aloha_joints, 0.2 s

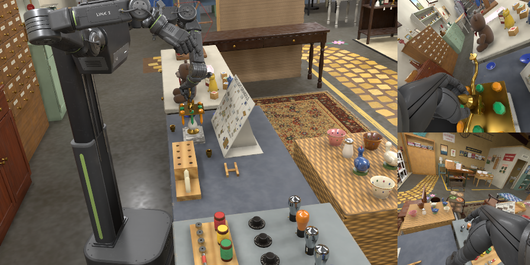R joints 3 113 9 111 101 -49 64, 501 -361 623, 21 44 -87, 90 -44 0, 53, tips 12 -5 104, 12 84 105, 5 37 62, -8 34 55, -18 33 50. L joints 91 27 -135 100 103 -78 -155, 366 208 220, 0 0 -100, 76 -65 0, 15, tips 6 -25 103, 20 -55 105, 5 -52 104, -9 -36 47, -18 -35 43. Torso joints 921. Base. Camera 762 -1557 961, -18 87 -46, 98 17 -7
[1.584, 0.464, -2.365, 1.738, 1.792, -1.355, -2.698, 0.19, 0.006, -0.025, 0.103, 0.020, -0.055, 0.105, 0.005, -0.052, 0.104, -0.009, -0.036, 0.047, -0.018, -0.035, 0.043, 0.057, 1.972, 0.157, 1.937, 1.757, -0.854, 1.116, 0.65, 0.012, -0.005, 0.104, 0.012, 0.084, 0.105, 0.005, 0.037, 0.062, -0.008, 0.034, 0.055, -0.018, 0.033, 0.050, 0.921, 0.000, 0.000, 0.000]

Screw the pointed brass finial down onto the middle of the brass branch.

[1.584, 0.466, -2.364, 1.735, 1.792, -1.355, -2.700, 0.21, 0.005, -0.024, 0.103, 0.020, -0.056, 0.105, 0.005, -0.054, 0.104, -0.009, -0.036, 0.047, -0.018, -0.035, 0.043, 0.054, 1.973, 0.159, 1.936, 1.758, -0.854, 1.116, 0.65, 0.012, -0.005, 0.104, 0.012, 0.083, 0.105, 0.005, 0.037, 0.061, -0.008, 0.034, 0.055, -0.018, 0.033, 0.049, 0.921, 0.000, 0.000, 0.000]
